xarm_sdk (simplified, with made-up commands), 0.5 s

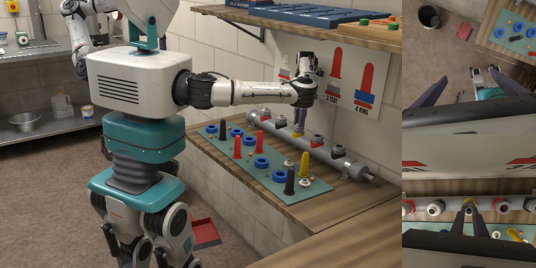R 529 -399 112, 0 0 -100, -61 -80 0, 20. L 328 196 325, 0 0 -100, 0 -100 0, 128. Base. Camera -879 -827 718, 76 49 -42, 54 -84 -1
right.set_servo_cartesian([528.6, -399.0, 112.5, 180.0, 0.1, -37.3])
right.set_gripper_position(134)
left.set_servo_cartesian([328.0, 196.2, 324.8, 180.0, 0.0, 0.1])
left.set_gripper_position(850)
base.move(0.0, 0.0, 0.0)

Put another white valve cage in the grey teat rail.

right.set_servo_cartesian([528.6, -398.9, 109.6, 180.0, 0.1, -35.7])
right.set_gripper_position(234)
left.set_servo_cartesian([327.9, 196.2, 324.8, 180.0, 0.0, 0.1])
base.move(-0.3, 0.0, 0.0)
